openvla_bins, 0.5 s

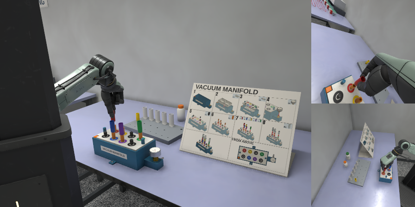R -184 37 1131, 7 93 36, 8 -37 93, 4, tips 20 40 148, 22 71 150, 8 54 75, -13 52 67. Base. Camera 545, -6 -95 -31

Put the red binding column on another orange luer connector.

129 136 131 128 128 129 0 128 128 128 128 128 128 128 128 128 128 128 128 128 128 128
